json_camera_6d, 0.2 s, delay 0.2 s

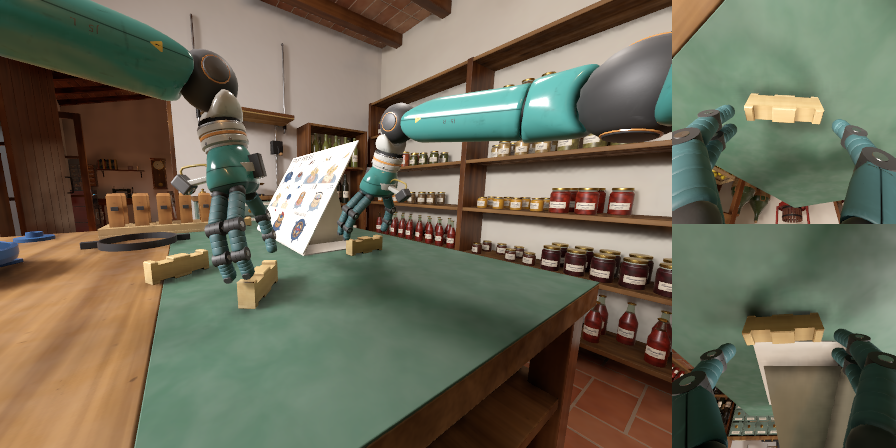R 70 11 578, -22 87 45, -82 9 -57, 109, tips 0 -64 145, 12 62 147, -12 62 147. L -113 42 349, 23 97 12, 6 -14 99, 108, tips 0 63 145, 12 -62 147, -12 -62 147. Base. Head -14 8. Camera 150, 0 -99 -14
{"right": {"position": [0.070, 0.011, 0.578], "rotation": [0.536, 0.491, -0.687, -0.815, 0.090, -0.572], "gripper": 0.109, "thumb": [0.000, -0.064, 0.145], "index": [0.012, 0.062, 0.147], "middle": [-0.012, 0.062, 0.147]}, "left": {"position": [-0.113, 0.042, 0.349], "rotation": [-0.972, 0.220, 0.087, 0.057, -0.138, 0.989], "gripper": 0.108, "thumb": [0.000, 0.063, 0.145], "index": [0.012, -0.062, 0.147], "middle": [-0.012, -0.062, 0.147]}, "base": [0.000, 0.000, 0.000], "head": [-0.240, 0.142]}

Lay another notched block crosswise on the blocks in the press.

{"right": {"position": [0.070, 0.036, 0.582], "rotation": [0.536, 0.490, -0.688, -0.816, 0.090, -0.572], "gripper": 0.098, "thumb": [0.000, -0.060, 0.145], "index": [0.012, 0.054, 0.147], "middle": [-0.012, 0.055, 0.147]}, "left": {"position": [-0.112, 0.067, 0.353], "rotation": [-0.969, 0.229, 0.089, 0.058, -0.139, 0.989], "gripper": 0.097, "thumb": [0.000, 0.059, 0.146], "index": [0.012, -0.054, 0.146], "middle": [-0.012, -0.054, 0.146]}, "base": [0.000, 0.000, 0.000], "head": [-0.240, 0.142]}
